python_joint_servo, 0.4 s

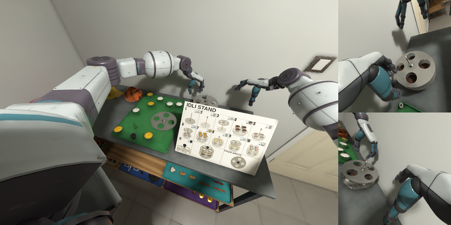R joints 96 11 -68 50 90 -50 -30, 959 103 193, 11 18 -98, 52 83 21, 119, tips 21 -14 152, 30 130 154, 6 130 154. L joints 100 58 -86 77 91 -47 -9, 853 411 146, 0 0 -100, -90 44 0, 56, tips 21 -20 153, 34 -97 154, 9 -96 155. Torso joints 504. Base. Head 42 43. Camera 161 55 628, 54 49 -69, 67 -74 0
right.servo_j([1.667, 0.197, -1.193, 0.880, 1.564, -0.877, -0.522])
right.gripper.move(0.119)
right.move_thumb(0.021, -0.014, 0.152)
right.move_index(0.030, 0.130, 0.154)
right.move_middle(0.006, 0.130, 0.154)
left.servo_j([1.739, 1.005, -1.508, 1.350, 1.588, -0.824, -0.155])
left.gripper.move(0.056)
left.move_thumb(0.021, -0.020, 0.153)
left.move_index(0.034, -0.097, 0.154)
left.move_middle(0.009, -0.096, 0.155)
torso.move(0.504)
base.move(0.000, 0.000, 0.000)
head.move(0.735, 0.758)

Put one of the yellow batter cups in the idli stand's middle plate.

right.move_middle(0.006, 0.130, 0.155)
left.servo_j([1.694, 1.205, -1.513, 1.502, 1.573, -0.772, -0.114])
left.gripper.move(0.066)
left.move_thumb(0.021, -0.015, 0.153)
left.move_index(0.033, -0.102, 0.154)
left.move_middle(0.009, -0.101, 0.154)
head.move(0.735, 0.757)
